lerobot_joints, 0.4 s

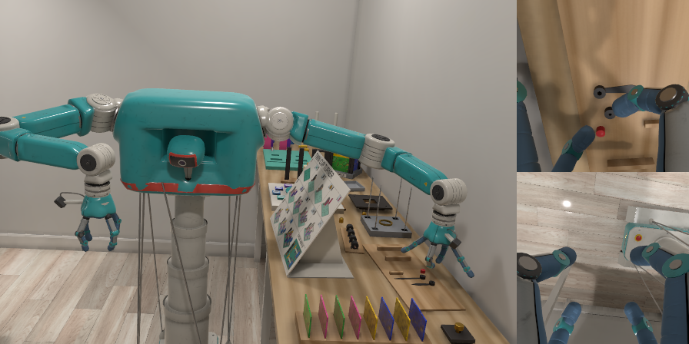R joints 71 55 -69 114 -96 87 111, 410 -197 127, 0 0 -100, -78 62 0, 67, tips 0 -40 123, 41 0 123, 0 40 123, -40 0 123. L joints 25 78 -25 60 -97 84 -65, 388 693 70, 0 0 -100, 68 -73 0, 26, tips 0 20 111, 95 0 110, 0 -20 111, -94 0 111. Torso joints 472. Base. Camera 1540 88 665, -95 9 -29, 7 100 6
{"right_j1.pos": 70.9, "right_j2.pos": 55.1, "right_j3.pos": -68.8, "right_j4.pos": 113.9, "right_j5.pos": -96.2, "right_j6.pos": 87.2, "right_j7.pos": 111.2, "right_grip.pos": 53, "right_thumb_x.pos": 0.0, "right_thumb_y.pos": -40.3, "right_thumb_z.pos": 123.2, "right_index_x.pos": 40.8, "right_index_y.pos": 0.0, "right_index_z.pos": 123.1, "right_middle_x.pos": 0.0, "right_middle_y.pos": 39.8, "right_middle_z.pos": 122.6, "right_ring_x.pos": -40.1, "right_ring_y.pos": 0.0, "right_ring_z.pos": 122.9, "left_j1.pos": 25.2, "left_j2.pos": 78.1, "left_j3.pos": -25.2, "left_j4.pos": 59.5, "left_j5.pos": -97.5, "left_j6.pos": 83.6, "left_j7.pos": -64.8, "left_grip.pos": 21, "left_thumb_x.pos": 0.0, "left_thumb_y.pos": 20.1, "left_thumb_z.pos": 110.9, "left_index_x.pos": 95.0, "left_index_y.pos": 0.0, "left_index_z.pos": 109.7, "left_middle_x.pos": 0.0, "left_middle_y.pos": -19.6, "left_middle_z.pos": 111.2, "left_ring_x.pos": -93.9, "left_ring_y.pos": 0.0, "left_ring_z.pos": 110.7, "t1.pos": 472.2, "forward.pos": 0.0, "left.pos": 0.0, "turn_left.pos": 0.0}

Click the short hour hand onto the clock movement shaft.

{"right_j1.pos": 70.9, "right_j2.pos": 55.1, "right_j3.pos": -68.8, "right_j4.pos": 114.0, "right_j5.pos": -96.2, "right_j6.pos": 87.2, "right_j7.pos": 111.3, "right_grip.pos": 53, "right_thumb_x.pos": 0.0, "right_thumb_y.pos": -40.3, "right_thumb_z.pos": 123.3, "right_index_x.pos": 40.2, "right_index_y.pos": 0.0, "right_index_z.pos": 123.4, "right_middle_x.pos": 0.0, "right_middle_y.pos": 40.2, "right_middle_z.pos": 122.6, "right_ring_x.pos": -39.7, "right_ring_y.pos": 0.0, "right_ring_z.pos": 122.9, "left_j1.pos": 23.3, "left_j2.pos": 73.1, "left_j3.pos": -26.9, "left_j4.pos": 54.5, "left_j5.pos": -98.9, "left_j6.pos": 77.4, "left_j7.pos": -62.6, "left_grip.pos": 21, "left_thumb_x.pos": 0.0, "left_thumb_y.pos": 20.0, "left_thumb_z.pos": 110.9, "left_index_x.pos": 95.6, "left_index_y.pos": 0.0, "left_index_z.pos": 108.9, "left_middle_x.pos": 0.0, "left_middle_y.pos": -19.6, "left_middle_z.pos": 110.8, "left_ring_x.pos": -95.9, "left_ring_y.pos": 0.0, "left_ring_z.pos": 108.6, "t1.pos": 472.2, "forward.pos": 0.0, "left.pos": 0.0, "turn_left.pos": 0.0}
